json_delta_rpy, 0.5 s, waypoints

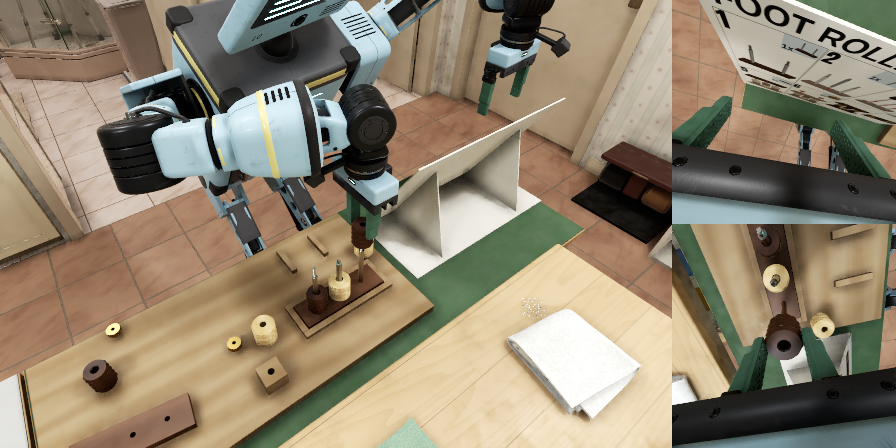R 531 -106 197, 0 0 -100, -100 8 0, 39. L 483 343 252, 0 0 -100, 0 -100 0, 110. Base. Camera 900 -457 702, -56 44 -71, 64 77 -2

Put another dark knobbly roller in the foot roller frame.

{"right": {"position": {"x": 0.1, "y": -0.2, "z": -75.0}, "rotation": {"roll": 0.1, "pitch": 0.0, "yaw": 0.0}, "grip": 0.01}, "left": {"position": {"x": 0.1, "y": 0.1, "z": -0.1}}, "base": {"forward": -0.1, "left": -0.2, "turn_left": 0.0}}
